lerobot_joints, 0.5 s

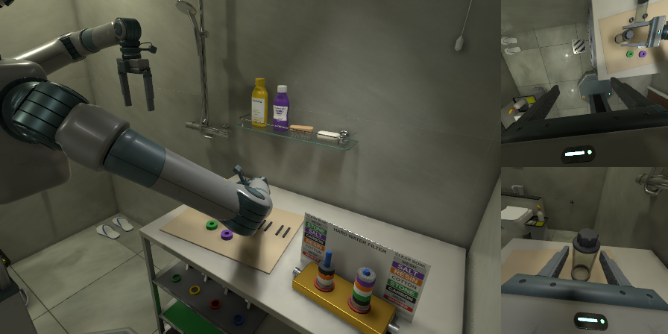R joints 44 44 -66 78 134 -50 -93, 618 -141 91, 9 91 -40, 100 -10 0, 76. L joints 105 31 -81 116 -71 99 -93, 490 103 445, 0 0 -100, 0 -100 0, 128. Torso joints 821. Base. Camera -158 -860 678, 75 52 -41, 57 -82 1
{"right_j1.pos": 43.5, "right_j2.pos": 44.4, "right_j3.pos": -66.2, "right_j4.pos": 78.4, "right_j5.pos": 133.7, "right_j6.pos": -49.7, "right_j7.pos": -92.5, "right_grip.pos": 60, "left_j1.pos": 105.1, "left_j2.pos": 31.0, "left_j3.pos": -80.9, "left_j4.pos": 115.9, "left_j5.pos": -70.8, "left_j6.pos": 99.3, "left_j7.pos": -92.5, "left_grip.pos": 100, "t1.pos": 821.2, "forward.pos": 0.0, "left.pos": 0.0, "turn_left.pos": 0.0}

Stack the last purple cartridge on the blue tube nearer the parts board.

{"right_j1.pos": 49.5, "right_j2.pos": 51.7, "right_j3.pos": -72.4, "right_j4.pos": 86.1, "right_j5.pos": 126.3, "right_j6.pos": -46.8, "right_j7.pos": -81.6, "right_grip.pos": 60, "left_j1.pos": 105.1, "left_j2.pos": 31.0, "left_j3.pos": -80.9, "left_j4.pos": 116.0, "left_j5.pos": -70.9, "left_j6.pos": 99.2, "left_j7.pos": -92.5, "left_grip.pos": 100, "t1.pos": 821.7, "forward.pos": 0.1, "left.pos": 0.0, "turn_left.pos": 0.0}
